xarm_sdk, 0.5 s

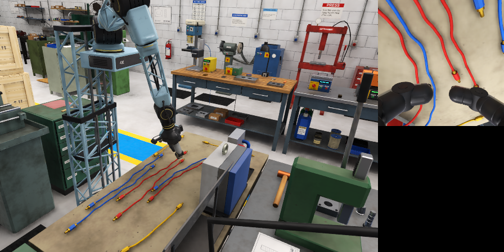R 511 -119 106, 9 32 -94, -75 65 15, 20, tips 0 -23 158, 30 125 157, 0 21 160, -30 125 157. Base. Camera 925 -1160 746, -29 87 -40, 94 34 5
arm.set_servo_cartesian([511.4, -119.1, 106.2, 171.1, 17.6, -133.5])
arm.set_gripper_position(111)
arm.move_thumb(0.0, -22.5, 158.1)
arm.move_index(30.3, 124.6, 157.0)
arm.move_middle(0.0, 20.7, 159.9)
arm.move_ring(-30.3, 124.9, 156.9)
base.move(0.0, 0.0, 0.0)

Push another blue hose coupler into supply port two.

arm.set_servo_cartesian([438.1, -166.5, 103.8, 175.0, 19.7, -112.3])
arm.set_gripper_position(109)
arm.move_thumb(0.0, -22.8, 158.2)
arm.move_index(30.3, 124.9, 156.5)
arm.move_middle(0.0, 20.4, 159.8)
arm.move_ring(-30.3, 125.0, 156.9)
base.move(0.1, 0.0, 0.0)
